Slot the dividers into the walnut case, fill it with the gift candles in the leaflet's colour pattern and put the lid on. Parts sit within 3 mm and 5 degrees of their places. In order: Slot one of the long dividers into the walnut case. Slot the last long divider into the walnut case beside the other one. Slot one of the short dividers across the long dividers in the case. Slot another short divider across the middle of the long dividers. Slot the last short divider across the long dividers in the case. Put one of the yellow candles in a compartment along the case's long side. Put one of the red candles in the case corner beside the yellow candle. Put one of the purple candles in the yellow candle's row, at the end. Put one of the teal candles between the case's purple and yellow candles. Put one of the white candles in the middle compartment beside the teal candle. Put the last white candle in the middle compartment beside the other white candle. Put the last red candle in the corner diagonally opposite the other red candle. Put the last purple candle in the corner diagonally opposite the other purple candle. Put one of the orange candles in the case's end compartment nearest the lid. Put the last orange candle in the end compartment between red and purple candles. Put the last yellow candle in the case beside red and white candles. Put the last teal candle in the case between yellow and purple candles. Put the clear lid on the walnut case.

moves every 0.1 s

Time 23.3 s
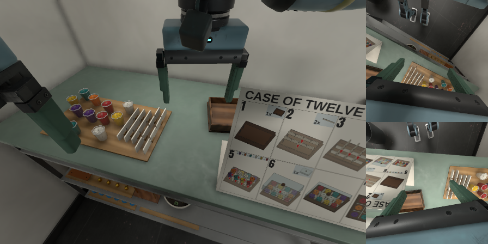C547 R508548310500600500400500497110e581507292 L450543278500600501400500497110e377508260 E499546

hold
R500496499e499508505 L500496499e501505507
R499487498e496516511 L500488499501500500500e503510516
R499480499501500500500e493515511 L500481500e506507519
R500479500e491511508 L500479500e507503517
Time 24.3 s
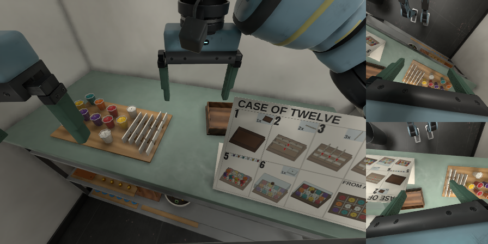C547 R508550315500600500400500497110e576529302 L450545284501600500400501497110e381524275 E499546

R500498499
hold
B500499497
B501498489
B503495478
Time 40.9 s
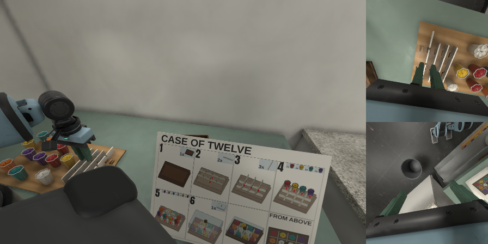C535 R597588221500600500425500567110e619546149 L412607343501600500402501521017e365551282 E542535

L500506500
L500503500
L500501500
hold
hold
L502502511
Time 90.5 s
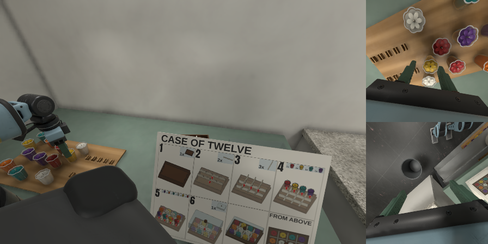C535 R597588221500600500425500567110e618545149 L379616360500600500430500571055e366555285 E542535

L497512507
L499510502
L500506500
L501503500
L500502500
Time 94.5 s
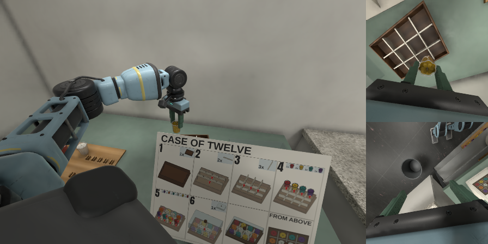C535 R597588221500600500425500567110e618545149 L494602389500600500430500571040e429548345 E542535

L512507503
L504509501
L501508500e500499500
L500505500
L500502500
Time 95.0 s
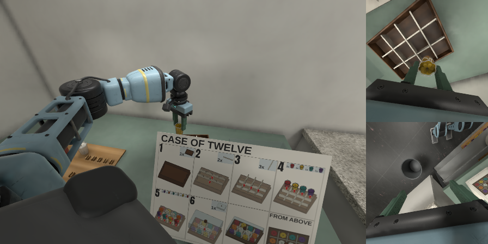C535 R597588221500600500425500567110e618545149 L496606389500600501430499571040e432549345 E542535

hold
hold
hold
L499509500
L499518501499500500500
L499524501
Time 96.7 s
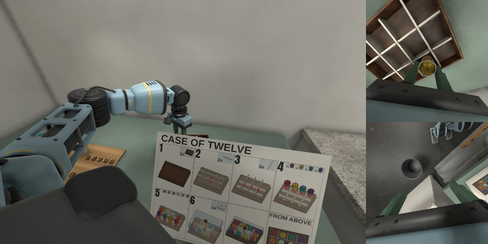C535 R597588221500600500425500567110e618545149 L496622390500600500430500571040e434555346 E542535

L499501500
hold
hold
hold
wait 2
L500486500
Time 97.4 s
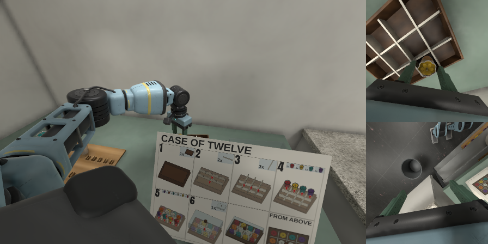C535 R597588221500600500425500567110e618545149 L495622390500600500430500571055e433555345 E542535

L498472500
L485464498e483484497
L468466495e470484494
L451478493
L439493492
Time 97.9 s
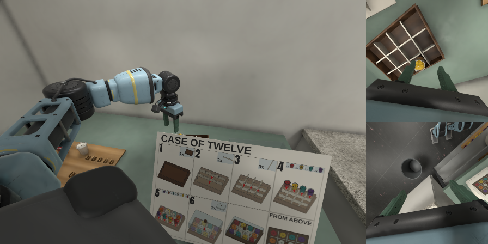C535 R597588221500600500425500567110e618545149 L483606388500600500430500571055e420549342 E542535

L434500492
L434501491
L435501491
L434500491
L434500492
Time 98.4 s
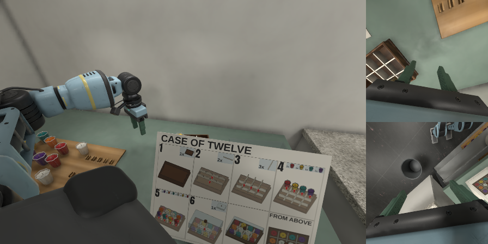C535 R597588221500600500425500567110e618545149 L447606383500600500430500571055e393550327 E542535

L434500492
L435501491
L435501491e472503467
L435500492e477506469
L434500492e480503469
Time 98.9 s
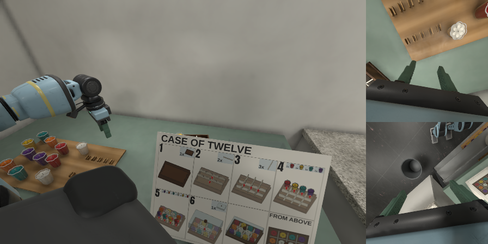C535 R597588221500600500425500567110e618545149 L411606378500600500430500571055e377551309 E542535

L434501492500500500500e483500471
L434501492e487501476
L435500492e490501481
L437500492e493501485
L447501494
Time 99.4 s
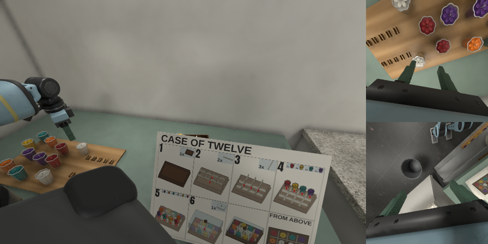C535 R597588221500600501425500567110e618545149 L375606373501600500430501571055e370551297 E542535

L459504495
L477507498
L490513499
L498515500
L500513500
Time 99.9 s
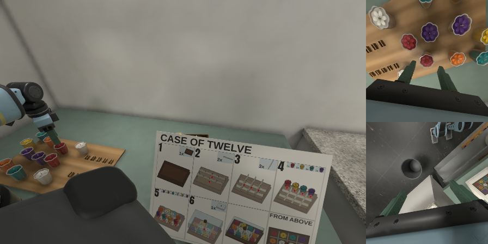C535 R596587221500600500425500567110e618545148 L363610371500600500430500571055e370551295 E542535

L500508500
L500504500
L500502500
hold
hold
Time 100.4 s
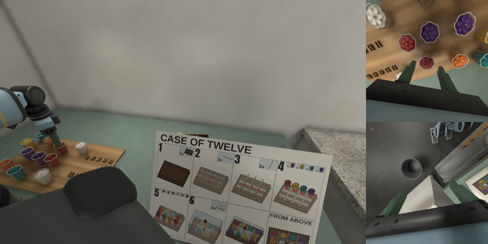C535 R596587221500600500425500567110e618545149 L363613371500600500430500571055e370551295 E542535

L501508499
L501516498500501500500
L500516499
L500511500
L500507500
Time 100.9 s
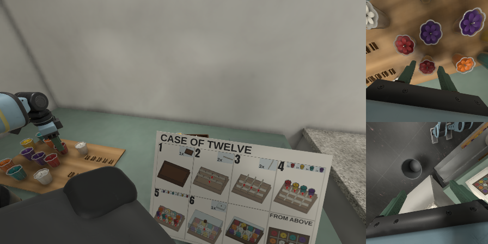C535 R596587221500600500425500567110e618545149 L363618371500600500430500572055e370552295 E542535

L500504500
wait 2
L500500500
hold
L500500500500500500480
hold
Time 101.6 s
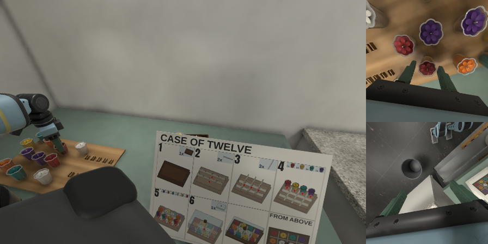C535 R596587221500600500425500567110e618545149 L363620371500600500430500572054e370552295 E542535

hold
hold
L500500500500500500492
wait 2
L500488500
L501474500e498499495
L503460500e498497495
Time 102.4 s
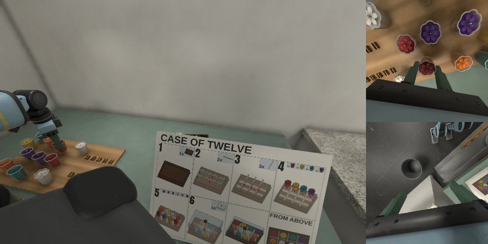C535 R596587221500600500425500567110e618545148 L363617371500600500430500572040e370552295 E542535

L510454502e500494500
L530468504
L551486507500500500500
L561496509
L562499509
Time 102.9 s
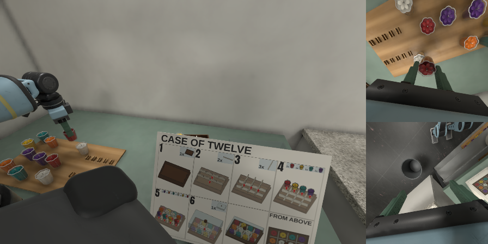C535 R597588221500600500425500567110e618545149 L383602374500600500430499572040e371551298 E542535

L562500509
L562500509
L561500509
L561500509
L561499509
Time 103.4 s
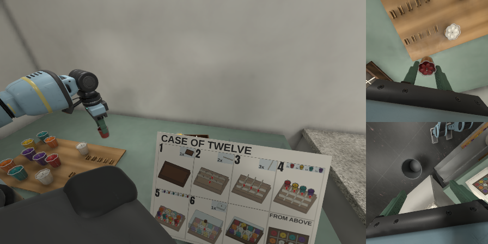C535 R597588221500600500425500567110e618545149 L416602380500600500430500572040e379550312 E542535

L561499509
L561500509
L561500509
L561499509
L561499509e539496530
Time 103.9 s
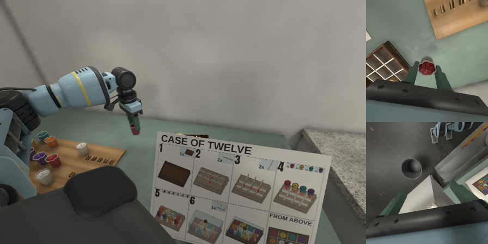C535 R597588221500600500425500567110e618545149 L450602385500600500430500572040e396550329 E542535

L560500509500499500500e543495528
L558498509
L550501507
L539501506
L524504504
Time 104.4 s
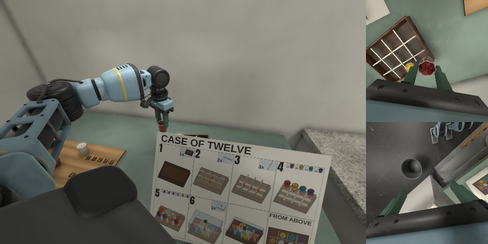C535 R597588221500600500425500567110e618545149 L478602389500600500430500571040e417549341 E542535

L512507502
L504509501
L501508500
L501505500
L500503500
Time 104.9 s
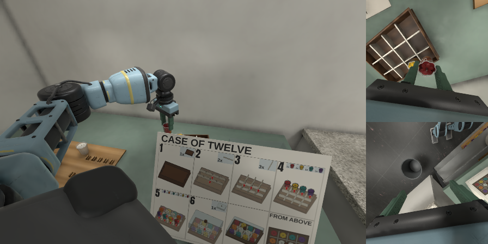C535 R597588221500600500425500567110e618545149 L482606390500600500430500571040e421550342 E542535

hold
hold
hold
L500508500
L499517500500501500500
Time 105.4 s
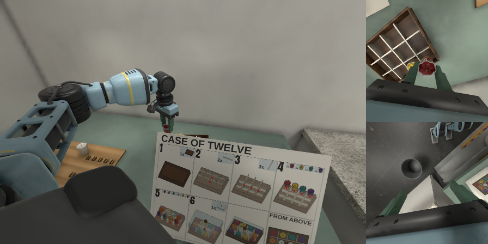C535 R597588221500600500425500567110e618545149 L481609390500600500430500571040e420551342 E542535

L499523501
L500524501
L501522500
L500517500
L500512500
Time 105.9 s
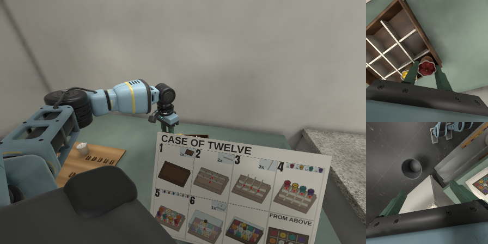C535 R597588221500600500425500567110e618545149 L481620390500600500430500572040e421555342 E542535

L500508500
L500505500
L500503500
hold
hold
L500501500500500500515
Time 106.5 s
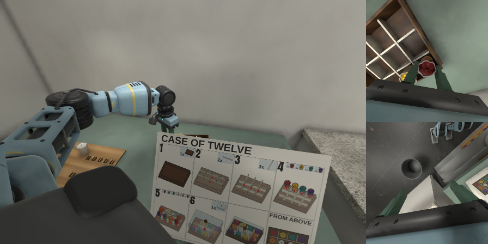C535 R597588221500600500425500567110e618545149 L481622390500600500430500572040e421556343 E542535

L500500500
hold
hold
hold
hold
L500486500e497492499
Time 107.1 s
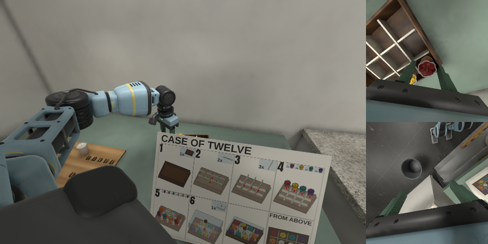C535 R597588221500600500425500567110e618545149 L481621390500600500430500572055e421556342 E542535

L497473499e495487499
L486464496500501500500
L471466492500502500500
L453478489500503500500
L442492485500503500500
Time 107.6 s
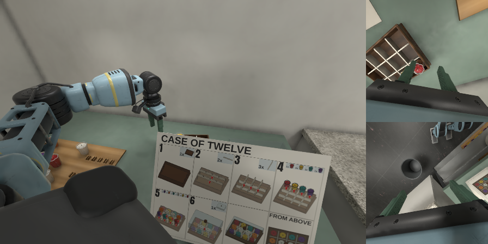C535 R597588221500600500425500567110e618545149 L466606386500600501433500574055e409550338 E542535

L437500484499503500500
L437501484499504500500
L437500484500504500500
L437500483500504500500
L437500484499504500500e465501462
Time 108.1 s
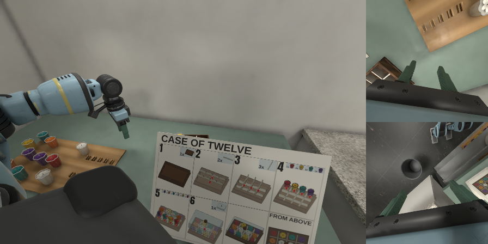C535 R597588221500600500425500567110e618545149 L432606377501600501438500579055e385550319 E542535

L437501484499503500500e470503461
L437501484500503500500e473502460
L437500484500504501500e477500461
L437500485500504501500e481500463
L437501485500503500500e485500467
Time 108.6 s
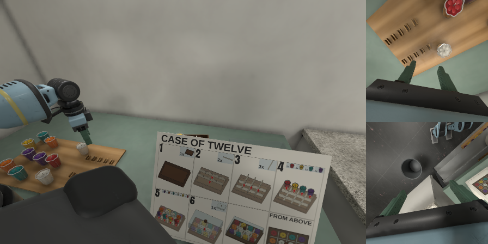C535 R597588221500600500425500567110e618545149 L400606369500600500443500582055e371550298 E542535

L437501485500503500500e487500467
L437500485500504501500e490500471
L437500484500504501500e493500477
L438501484500503500500e495500481
L441502486500503500500e496500485
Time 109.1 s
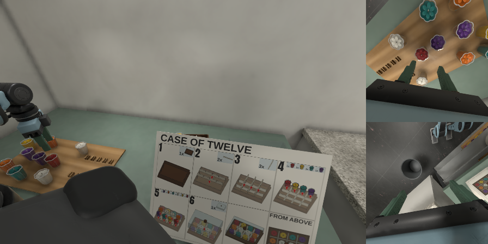C535 R596588221500600500425500567110e618545149 L366606360501600500448500586055e366550283 E542535

L449504488500503501500e498501489
L469512493
L489518498
R501499500500500500500 L499515501
R500500500 L501511500
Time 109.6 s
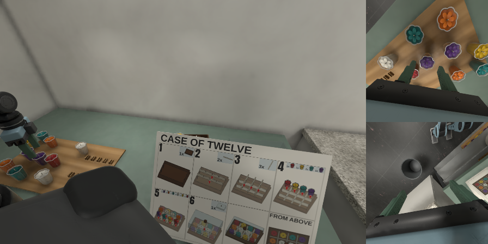C535 R597588221500600500425500567110e618545149 L351612356500600500451500587055e365551281 E542535

L501506500
L500503500
hold
hold
L500508500501500500500
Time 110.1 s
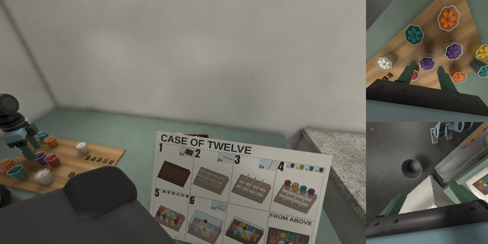C535 R597588221500600500425500567110e618545149 L352614356500600500451500587055e365552281 E542535

L500515500
L500516499
L501512500
L501507500
L500503500
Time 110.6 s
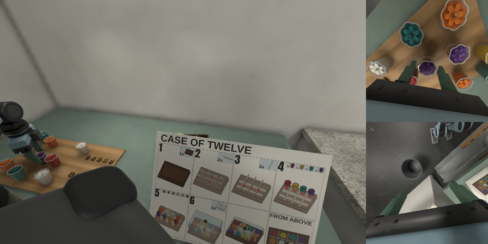C535 R597588221500600500425500567110e618545149 L352620356500600501451499587055e365554281 E542535

hold
hold
L500500500500500500480
hold
hold
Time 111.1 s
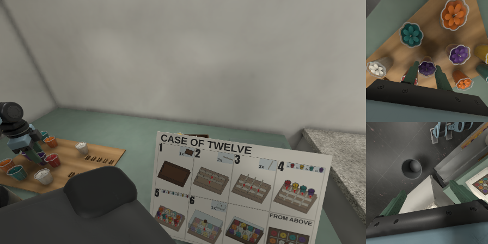C535 R597588221500600500425500567110e618545149 L352620356500600501451499587040e365554281 E542535

hold
hold
L500500500500500500492
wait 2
L500487500
L501472501
L507458501e499490498
L516453502e499490500
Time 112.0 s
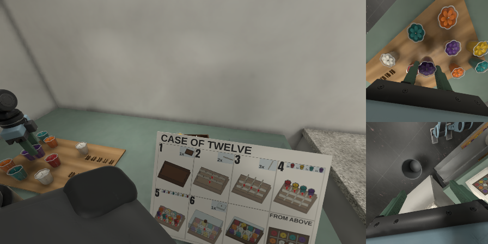C535 R597588221500600500425500567110e618545149 L354607357500600501451499587040e365551280 E542535

L536468506499499500500e501493504
L556489511499498500500e502497509
L565499513499497500500e504500516
L566499512500497499500e505500519
L566501511500497499500e507501523
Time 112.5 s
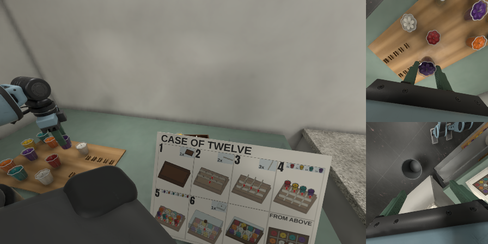C535 R597588221500600500425500567110e618545149 L384602363500600500447499585040e367549286 E542535

L566499512500497499500e510500529
L565500512499497500500e513500534
L565500512499497500500e516501536
L565499512500497499500e519500537
L565500511500498499500
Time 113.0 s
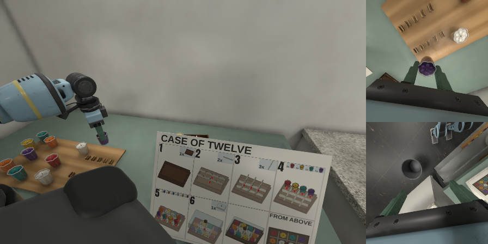C535 R597588221500600500425500567110e618545149 L420602369500600500442500581040e374549304 E542535

L565499512500498500500
L564500512500497500500
L565500513500497500500
L564499512500497500500
L564499512501497500500
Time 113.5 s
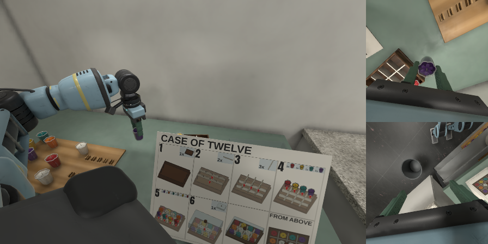C535 R597588221500600500425500567110e618545149 L455602376500600500438500578040e393550327 E542535

L564499512501497500500e548499534
L565500512500498500500e552497531
L565499513500498499500
L565500512500497499500
L565499512501497500500
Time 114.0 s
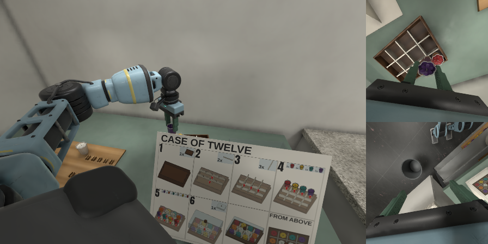C535 R597588221500600500425500567110e618545149 L491602383500600499434500575040e422550343 E542535

L564499513501497500500
L563500513501497500500e565497508
L557500511
L547500510501498499500
L530504507
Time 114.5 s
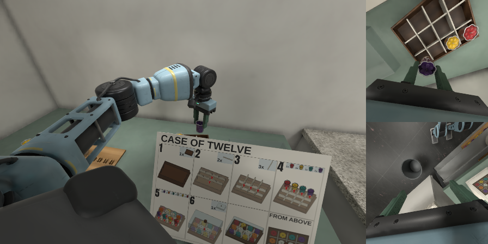C535 R597588221500600500425500567110e618545149 L521602389500600500430500572040e454550346 E542535

L515507504
L505509502
L501508501
L500506500
L500503500
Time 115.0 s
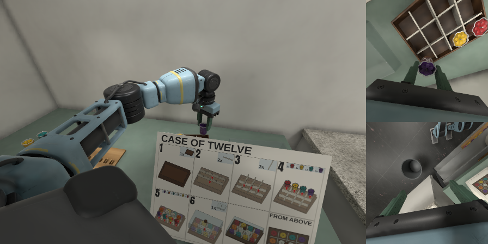C535 R597588221500600500425500567110e618545149 L523606389500600500430500572040e460552346 E542535

hold
hold
L500509500
L500518499500499501500
L500524499
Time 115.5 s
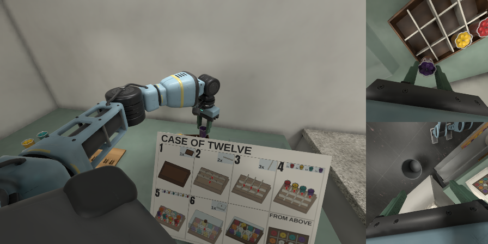C535 R597588221500600500425500567110e618545149 L523610389500600500430500571040e460554345 E542535

L500524500
L500522500
L500517500
L500512500
L500509500
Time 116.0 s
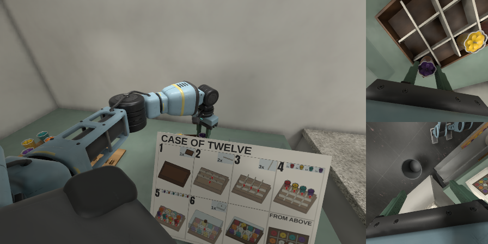C535 R597588221500600500425500567110e618545149 L523621389500600500430500571040e461559345 E542535

L500506500
hold
L500501500
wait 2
L500501500500500500515
hold
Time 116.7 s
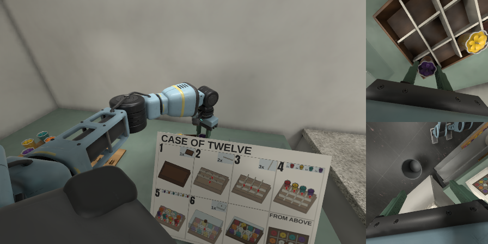C535 R597588221500600500425500567110e618545149 L523622389500600500430500571049e461560345 E542535

hold
hold
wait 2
L500486500e500490502
L498473500e496483502
L488463497
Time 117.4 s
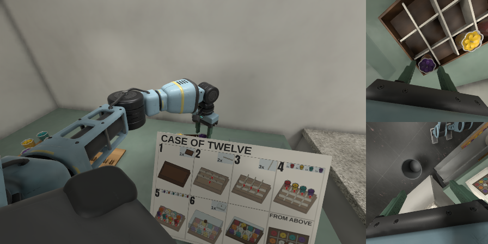C535 R597588221500600500425500567110e618545149 L523617389500600500430499571055e460556345 E542535

L474463492
L456476488
L443492484
L437501483
L436501482499500501500
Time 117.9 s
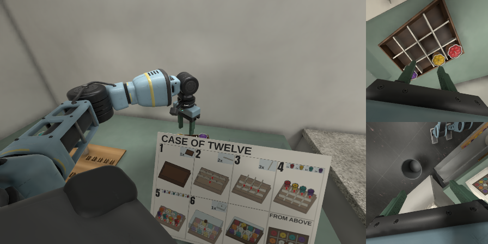C535 R597588221500600500425500567110e619545149 L500606383500600501430499571055e432552345 E542535

L437501482e439496483
L437501482
L437501482
L437501482499500500500
L437501482
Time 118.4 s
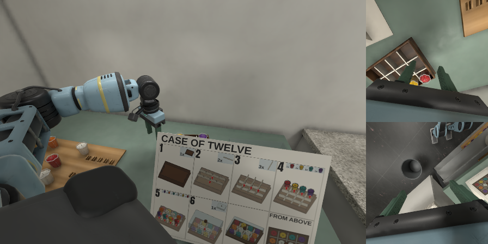C535 R597588221500600500425500567110e619545149 L466606373499600501430499571055e400551332 E542535

L437501483499500500500
L438500483
L438500483e461498457
L439500483
L439500483
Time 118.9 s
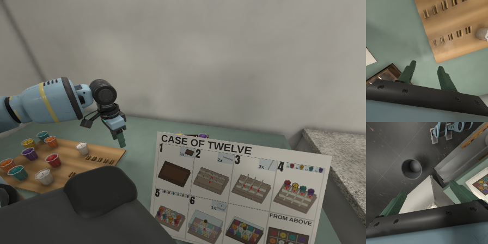C535 R597588221500600500425500567110e618545149 L431606364499600500430499571055e377549309 E542535

L438500483500500500500
L438501483e479499454
L438501483e483501456
L438501484e486500456
L438500484500500500500e490498461
